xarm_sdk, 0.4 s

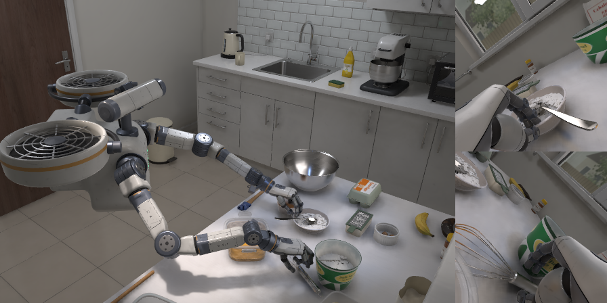R 608 -390 43, 36 -14 -92, 93 10 34, 34, tips 15 22 124, 23 71 125, 6 71 125, -10 40 66, -21 39 59. L 672 -95 41, 38 -36 -85, -77 38 -51, 0, tips 14 -42 124, 23 -54 125, 7 -56 125, -11 -43 56, -22 -41 51. Camera 235 -1384 975, 11 89 -44, 99 -12 1
right.set_servo_cartesian([608.1, -390.1, 42.9, 159.5, 9.6, 92.6])
right.set_gripper_position(300)
right.move_thumb(15.1, 22.4, 124.1)
right.move_index(23.2, 71.3, 124.9)
right.move_middle(5.7, 71.3, 124.7)
right.move_ring(-9.7, 40.4, 66.4)
right.move_little(-21.0, 38.7, 59.1)
left.set_servo_cartesian([672.1, -95.1, 41.1, -149.2, -7.6, -120.6])
left.set_gripper_position(0)
left.move_thumb(14.3, -42.2, 123.8)
left.move_index(23.0, -53.9, 124.6)
left.move_middle(6.8, -56.5, 125.1)
left.move_ring(-10.5, -42.5, 55.9)
left.move_little(-21.8, -41.3, 51.1)

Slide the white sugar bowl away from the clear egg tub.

right.set_servo_cartesian([610.8, -391.2, 36.4, 159.1, 9.8, 92.6])
right.set_gripper_position(299)
right.move_index(23.3, 71.2, 124.9)
right.move_middle(5.8, 71.6, 124.7)
right.move_ring(-9.8, 40.4, 66.6)
right.move_little(-20.8, 38.8, 58.8)
left.set_servo_cartesian([690.6, -94.3, 41.3, -147.1, -7.7, -116.8])
left.move_thumb(16.1, -59.1, 116.8)
left.move_index(21.6, -46.6, 121.7)
left.move_middle(5.8, -46.5, 120.1)
left.move_ring(-10.3, -42.4, 55.9)
left.move_little(-21.4, -41.3, 51.0)
